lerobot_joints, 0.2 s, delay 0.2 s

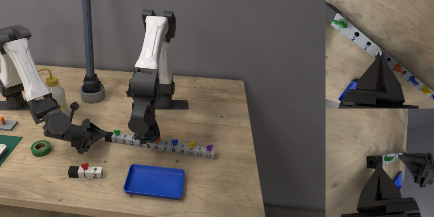R joints 40 29 118 -12 39 52, 281 88 32, -17 88 -45, -8 44 89, 0. L joints 12 15 107 65 86 27, 306 215 46, -13 -4 -99, -26 97 -1, 2. Camera 1117 256 710, -82 3 -57, 3 100 1
{"right_j1.pos": 40.1, "right_j2.pos": 29.3, "right_j3.pos": 118.1, "right_j4.pos": -11.5, "right_j5.pos": 38.7, "right_j6.pos": 51.7, "right_grip.pos": 0, "left_j1.pos": 12.0, "left_j2.pos": 14.6, "left_j3.pos": 107.2, "left_j4.pos": 65.2, "left_j5.pos": 85.9, "left_j6.pos": 26.8, "left_grip.pos": 3}

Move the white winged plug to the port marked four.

{"right_j1.pos": 40.1, "right_j2.pos": 29.3, "right_j3.pos": 118.1, "right_j4.pos": -11.5, "right_j5.pos": 38.7, "right_j6.pos": 51.7, "right_grip.pos": 0, "left_j1.pos": 12.0, "left_j2.pos": 14.6, "left_j3.pos": 107.3, "left_j4.pos": 65.1, "left_j5.pos": 85.9, "left_j6.pos": 26.8, "left_grip.pos": 43}
